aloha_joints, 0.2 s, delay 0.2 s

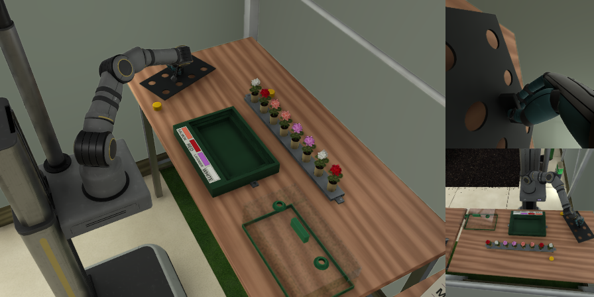R joints -58 59 -38 64 90 55 -128, 493 459 56, 39 24 -89, -38 92 8, 5, tips 13 29 105, 17 47 105, 4 47 106. Torso joints 532. Base. Camera -7 -993 1116, 31 64 -70, 90 -44 -1
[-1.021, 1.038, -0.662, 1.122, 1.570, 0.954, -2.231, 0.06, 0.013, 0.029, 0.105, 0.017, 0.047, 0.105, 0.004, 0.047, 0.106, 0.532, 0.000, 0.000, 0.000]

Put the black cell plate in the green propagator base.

[-1.101, 0.780, -0.769, 1.483, 1.569, 0.778, -2.163, 0.00, 0.014, 0.042, 0.100, 0.017, 0.039, 0.102, 0.003, 0.042, 0.103, 0.532, 0.000, 0.000, 0.000]
